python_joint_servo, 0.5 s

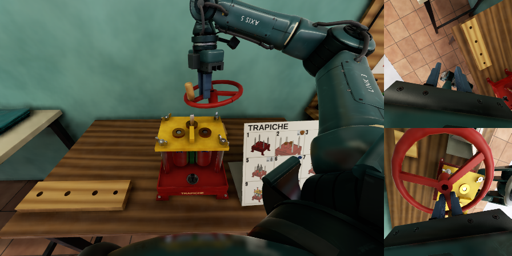R joints 120 55 -99 93 -65 108 -45, 429 -293 346, -14 4 -99, -99 6 14, 14. L joints 127 80 -90 128 -76 109 -112, 334 341 356, 25 8 -96, 34 -94 1, 34. Torso joints 326. Base. Head -32 40. Camera 102 -45 544, 66 -40 -64, -53 -85 0
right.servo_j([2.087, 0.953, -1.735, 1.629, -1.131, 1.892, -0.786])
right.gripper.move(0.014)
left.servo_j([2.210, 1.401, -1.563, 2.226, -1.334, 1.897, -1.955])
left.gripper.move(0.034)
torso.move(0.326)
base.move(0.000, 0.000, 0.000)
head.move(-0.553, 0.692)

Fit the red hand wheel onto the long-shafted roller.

right.servo_j([2.087, 0.927, -1.678, 1.681, -1.071, 1.896, -1.146])
right.gripper.move(0.000)
left.servo_j([2.210, 1.403, -1.563, 2.227, -1.335, 1.897, -1.956])
